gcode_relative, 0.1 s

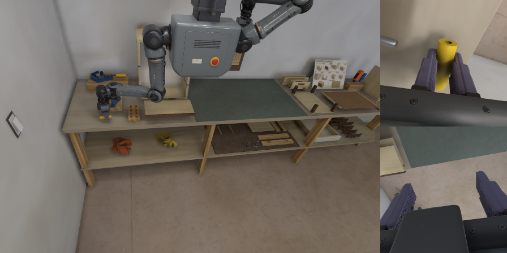R 270 -351 582, 0 0 -100, 0 -100 0, 94. L 149 555 49, 1 0 -100, -99 -14 -1, 23. Base. Camera -1044 349 1043, 70 -24 -67, -22 -97 12

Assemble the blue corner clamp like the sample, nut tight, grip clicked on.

T2 G91 G1 X3.0 Y-2.8 Z3.1 A0.0 B0.0 C11.6 S0.0
